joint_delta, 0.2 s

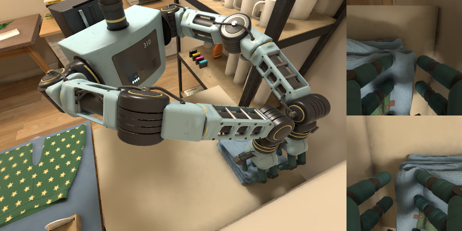R joints 103 -2 -126 58 -69 67 85, 589 -28 91, 16 -10 -98, -83 52 -19, 28, tips 18 -23 131, 19 21 131, -19 21 131, -19 -23 131. L joints 96 3 -122 42 -62 64 1, 645 60 92, 16 -10 -98, 83 -53 19, 28, tips 19 23 131, 19 -21 131, -19 -22 131, -19 22 131. Torso joints 652. Base. Camera 516 -315 643, -41 47 -78, 80 59 -7

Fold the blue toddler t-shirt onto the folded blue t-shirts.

R508499497504495502505498t500502501i500500500m500500501r500501501 L506505503509499492503499t500498500i500499500m500500500r500499500 B500500500
